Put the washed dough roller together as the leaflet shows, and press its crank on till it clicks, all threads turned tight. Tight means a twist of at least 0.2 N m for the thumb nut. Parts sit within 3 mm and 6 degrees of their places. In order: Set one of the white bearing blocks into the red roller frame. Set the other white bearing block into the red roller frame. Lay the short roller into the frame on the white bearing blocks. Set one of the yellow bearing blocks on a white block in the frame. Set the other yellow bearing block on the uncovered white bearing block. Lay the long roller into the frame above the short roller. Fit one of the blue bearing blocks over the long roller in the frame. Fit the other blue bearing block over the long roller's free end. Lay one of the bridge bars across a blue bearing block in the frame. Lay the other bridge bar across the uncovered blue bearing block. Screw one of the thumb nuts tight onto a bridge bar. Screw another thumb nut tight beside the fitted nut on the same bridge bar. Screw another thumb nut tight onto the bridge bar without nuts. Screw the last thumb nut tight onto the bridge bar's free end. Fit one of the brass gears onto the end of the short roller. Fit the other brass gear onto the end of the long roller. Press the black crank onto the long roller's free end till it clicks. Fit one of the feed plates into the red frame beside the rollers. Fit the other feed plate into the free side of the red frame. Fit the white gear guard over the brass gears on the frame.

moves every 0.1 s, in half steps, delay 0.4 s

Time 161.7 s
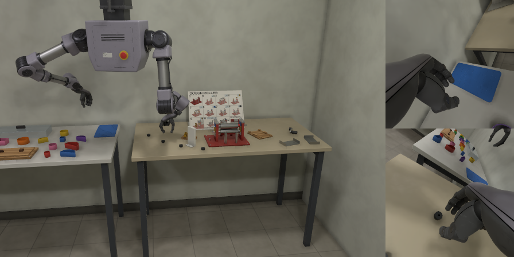C520 R459686748500600500401500511037t515521624i523573625m505573625r489540566l473538559e463620674 L320648778500600501454501411031t515476624i523430625m505430625r487430621l467429609e273569690

hold
hold
hold
R500512500
R498524500
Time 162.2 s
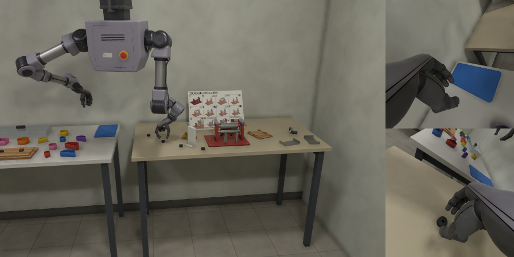C520 R453695747501600500401501513037t515521624i523573625m505573625r489540566l473538559e457620675 L320648779500600501454501411031t515476624i523430625m505430625r487430621l467429609e273569690

R498528502
R498526500
R500522500
R500516500
hold
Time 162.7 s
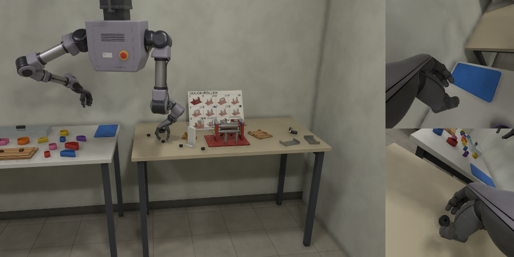C520 R453698747501600500401501513037t515521624i523573625m505573625r489540566l473538559e457620676 L320648778500600501454501411031t515476624i523430625m505430625r487430621l467429609e272569690

R500502500
hold
hold
Rt500502500i500498500m500498500
R500500500500500502500t500505500i500495500m500495500
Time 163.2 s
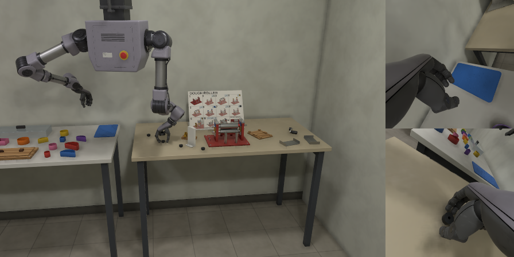C520 R453702747501600500401501513037t515521624i523573625m505573625r489540566l473538559e457620678 L320648778500600501454501411031t515476624i523430625m505430625r487430621l467429609e272569690

Rt500508500i499492500m500492500
Rt500504500i500495500m500495500
Rt500504500i500495500m500495500
Rt500504500i500496500m500496500
Rt500501500
Rt500505499i500498499m500498499r500500499l500500499
Rt501512496i500495498m500495497r500500497l500500497
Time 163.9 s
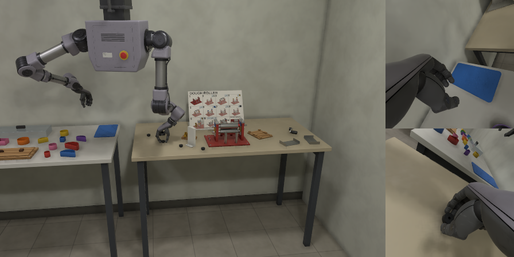C520 R453702747500600500401500513023t515527624i522565625m505566625r489540566l473538559e458620678 L320648778500600501454501411031t515476624i523430625m505430625r487430621l467429609e272569690

Rt501518494i499493497m500493496
Rt501516495m500493497r500500497l500500498
R500496500t501516496i499492498m500492497r500500497l500500498
R500490500m500491497l500500498
R500482500r500500497l500500498
